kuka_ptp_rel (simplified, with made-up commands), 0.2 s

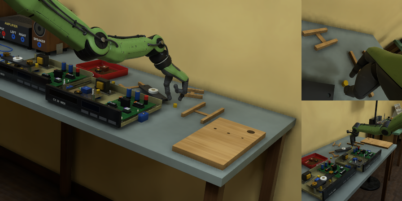R joints 35 35 45 -60 50, 562 -577 28, 0 0 -100, 41 -91 0, 12, tips 15 28 124, 15 66 126, 7 43 74, -10 40 66. Torso joints 749. Base. Camera -1126 -934 682, 90 24 -37, 29 -95 8

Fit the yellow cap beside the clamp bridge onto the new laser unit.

PTP_REL {A1 1.29, A2 -0.57, A3 -5.03, A4 4.59, A5 -1.85}
